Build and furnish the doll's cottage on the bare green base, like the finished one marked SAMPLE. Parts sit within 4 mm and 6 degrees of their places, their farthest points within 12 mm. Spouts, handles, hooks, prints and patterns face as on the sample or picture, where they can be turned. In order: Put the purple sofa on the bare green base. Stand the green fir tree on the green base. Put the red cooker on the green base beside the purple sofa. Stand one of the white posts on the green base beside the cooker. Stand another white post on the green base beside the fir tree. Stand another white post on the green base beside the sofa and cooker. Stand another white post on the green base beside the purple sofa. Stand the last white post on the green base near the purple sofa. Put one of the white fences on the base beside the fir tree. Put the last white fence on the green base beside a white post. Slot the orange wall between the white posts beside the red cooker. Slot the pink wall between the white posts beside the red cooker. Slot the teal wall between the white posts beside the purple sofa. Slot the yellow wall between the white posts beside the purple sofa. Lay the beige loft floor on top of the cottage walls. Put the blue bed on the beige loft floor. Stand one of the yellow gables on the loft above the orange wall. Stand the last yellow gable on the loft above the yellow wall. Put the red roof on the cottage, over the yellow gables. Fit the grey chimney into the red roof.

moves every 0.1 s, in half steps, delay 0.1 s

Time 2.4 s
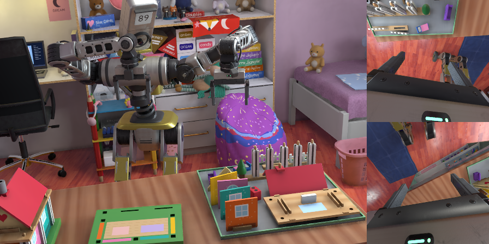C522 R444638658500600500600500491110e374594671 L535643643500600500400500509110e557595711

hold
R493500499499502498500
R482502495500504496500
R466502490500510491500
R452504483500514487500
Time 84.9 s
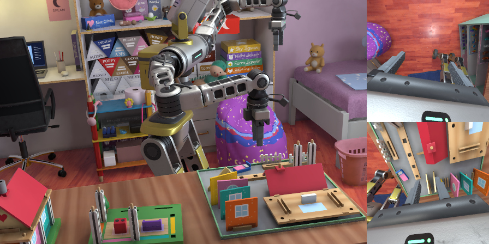C522 R560662597500600500516500401037e491616580 L602622775500600500465500406110e542573814

R592500557
R592500556500498500500
R591500554501498497500
R586502554501498497500
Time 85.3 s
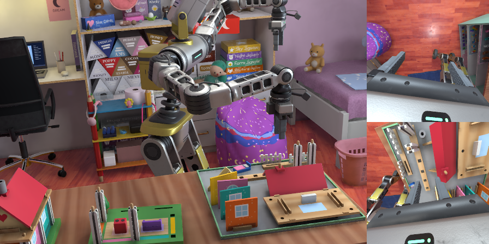C522 R580661610499600500518501402037e512617589 L602622775500600500465500406110e542573814

R576510546499498498500
R562518536
R537526522
R516528510
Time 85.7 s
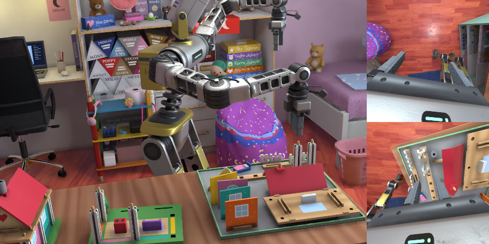C522 R593665618500600500518500402037e524618599 L602622775500600500465500406110e542573814

R505520502
R503510501
hold
hold
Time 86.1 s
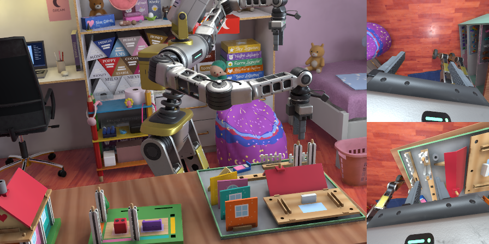C522 R594668618500600500518500402037e525619599 L602622775500600500465500406110e542573814

R500500500
hold
R500502500
R498508501
R498518501
R498532501
R498544501
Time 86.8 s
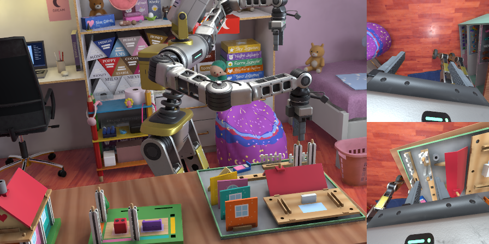C522 R594671618500600500518500402037e524621599 L602622775500600500465500406110e542573814

R500546500
R500544500
R500532500
R500522500
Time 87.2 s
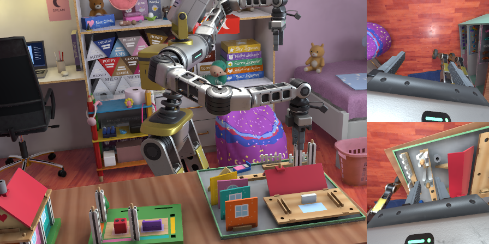C522 R594680618500600500518500402037e524625600 L602622775500600500465500406110e542573814

R500510500
hold
hold
R500500500500500500463
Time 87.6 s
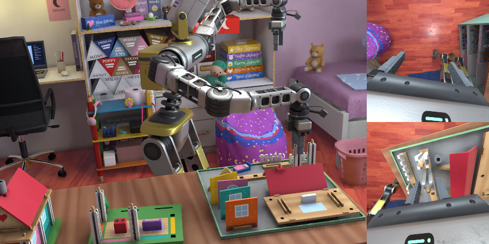C522 R594682618500600500518500402037e524626600 L602622775500600500465500406110e542573814

hold
hold
R500500500
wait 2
R500484500
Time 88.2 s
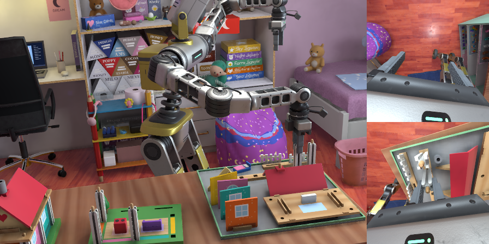C522 R594682618500600500518500402022e524626600 L602622775500600500465500406110e542573814

R499466498
R491448491
R480440481500502500500
R459440462
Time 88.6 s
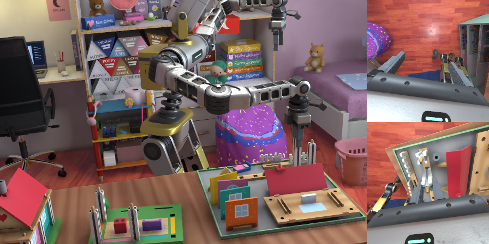C522 R592672616501600500518500402022e522621597 L602622775500600500465500406110e542573814

R442448448501502502500
R430452438
R426454436501502502500
R426456434
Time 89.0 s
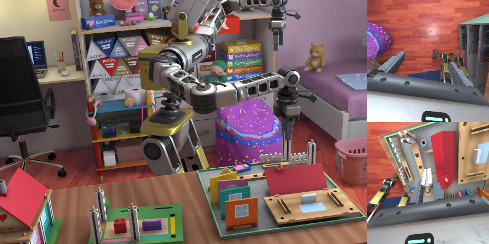C522 R577661604500600500517500401022e508617587 L602622775500600500465500406110e542573814

R423462433500502500500
R422472431500502500500
R419482430501504502500
R419490430
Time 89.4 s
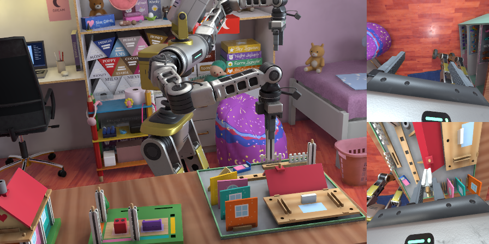C522 R560655589500600501515500401022e490614579 L602622775500600500465500406110e542573814

R420492428500502500500
R418494428500502500500
R418494428
R418494428498502501500
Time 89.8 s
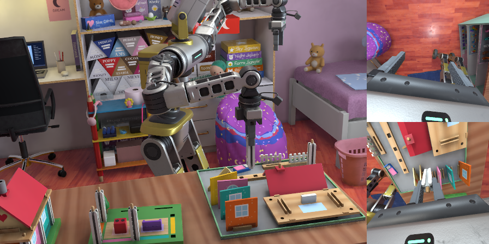C522 R542653573500600501513501401022e471612577 L602622775500600500465500406110e542573814

R418496428498504501500
R418498428
R420502428501502502500
R420508428501502502500
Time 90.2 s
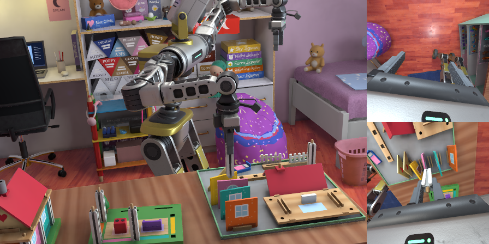C522 R526653559500600500511500401022e459609579 L602622775500600500465500406110e542573814

R418514428500502500500
R419522430
R422530431500504500500
R425536432
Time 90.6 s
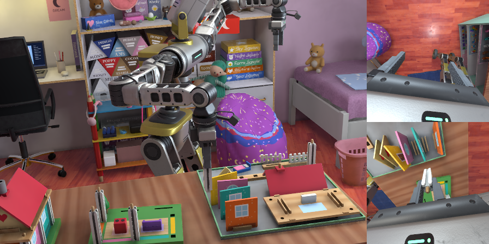C522 R507658542500600501509501400022e447606582 L602622775500600500465500406110e542573814

R426536434498502501500
R426536436498502501500
R430536438
R442540448500502500500
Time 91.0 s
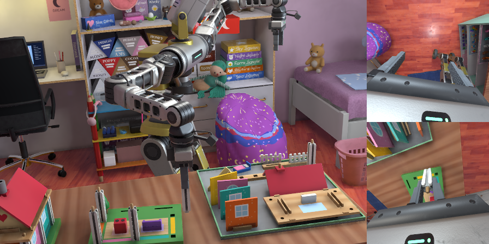C522 R491666528500600501508501400022e445605583 L602622775500600500465500406110e542573814

R457542461
R474540479
R489534492
R498520496
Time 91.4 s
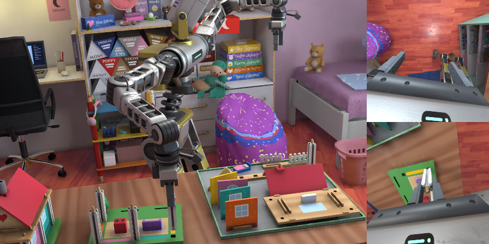C522 R484674522500600501507501400022e446607582 L602622775500600500465500406110e542573814

R499510498
hold
hold
hold
R499504503500502500500
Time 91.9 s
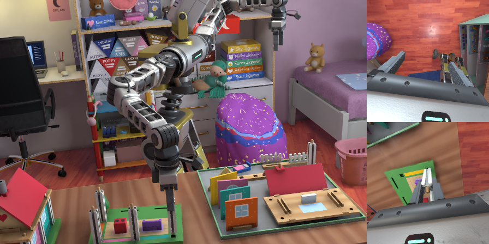C522 R484676522500600501507501400022e447607582 L602622775500600500465500406110e542573814

R499510503
R499514503
R500516500
R500518500
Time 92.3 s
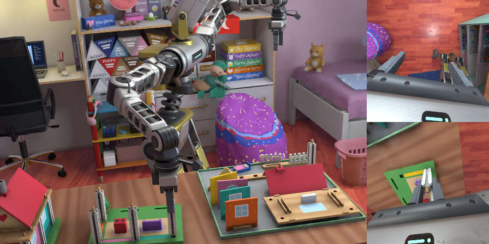C522 R484678523500600501507501400022e447607582 L602622775500600500465500406110e542573814

R500518500
R500524500
R500532500500500500500
R500530500
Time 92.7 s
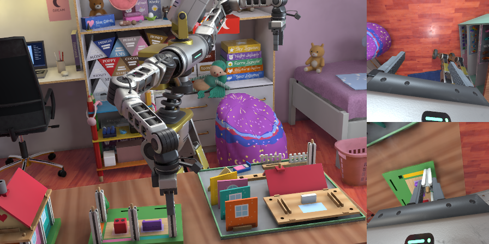C522 R484680523501600500506500400023e447607582 L602622776500600500465500406110e542573814

hold
hold
R500512500
R498502501501500502510
R498500501501500502507
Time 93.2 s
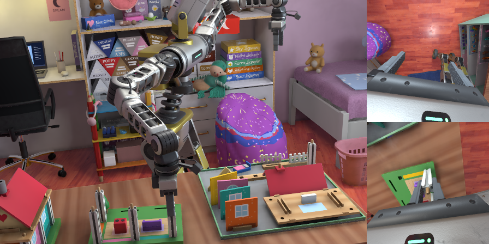C522 R484680523501600500506500400022e447607582 L602622775500600500465500406110e542573814

hold
hold
R502496499
R502488499
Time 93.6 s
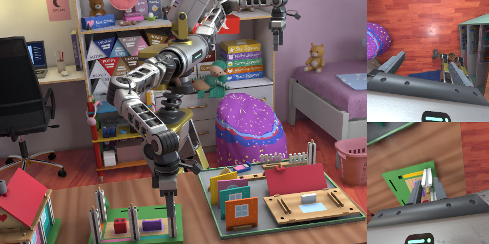C522 R484680523500600500506500400030e447607582 L602622775500600500465500406110e542573814

R500478500
R498470501
R500470500
R501478502
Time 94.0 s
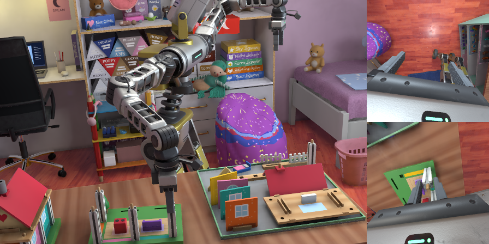C522 R484675523500600500506500400030e446606583 L602621775500600500465500406110e542573814

R501488502
R500494500
hold
hold
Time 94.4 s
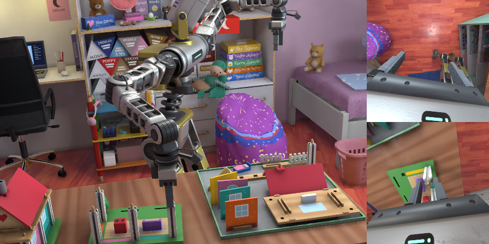C522 R484673523500600500506500400030e445606583 L602622775500600500465500406110e542573814

R500500500500500500471
hold
hold
hold
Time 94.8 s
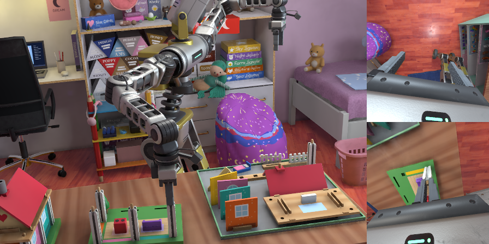C522 R484673523500600500506500400007e445606583 L602622775500600500465500406110e542573814

R500502500
R500510500
R500520500
R500530500
R500536500
R502542499503498501500
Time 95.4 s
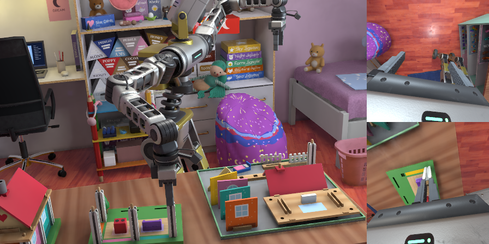C522 R484673523501600499506499400008e445606583 L602622776500600500465500406110e542573814

R502546499
R502544499
hold
hold
